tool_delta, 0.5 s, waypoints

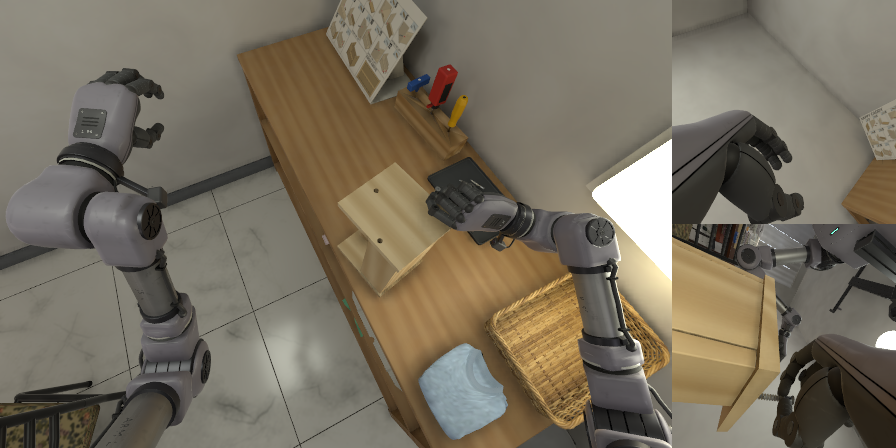R 185 482 287, -64 10 76, -72 -41 -56, 0, tips 15 38 108, 21 53 110, 5 45 64, -12 42 57, -28 39 52. L -293 358 360, -4 67 74, -9 74 -67, 36, tips 15 -21 124, 23 -72 125, 5 -73 125, -13 -72 122, -34 -74 110. Base. Head 0 66. Camera 1570, 0 91 41, 100 0 0

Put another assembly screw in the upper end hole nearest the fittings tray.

R505497501500500500501t502503499i500497499m500500500r500500500l500500500 L500500500500500500499t500500500i500500500m500499499r500500500l500500500 B500500500
